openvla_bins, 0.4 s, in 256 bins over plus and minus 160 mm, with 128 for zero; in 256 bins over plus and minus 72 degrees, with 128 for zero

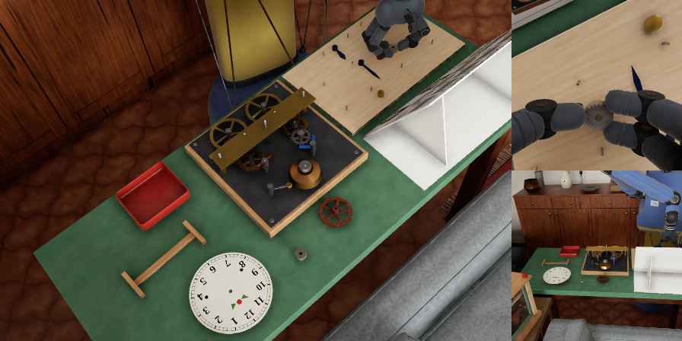R 340 -297 1385, 10 53 84, -97 23 -3, 15, tips 0 -21 158, 15 16 160, -15 17 160. Camera 1929, -10 -53 -84

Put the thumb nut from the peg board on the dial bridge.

67 153 98 123 103 88 0 128 128 128 128 128 128 128 128 128
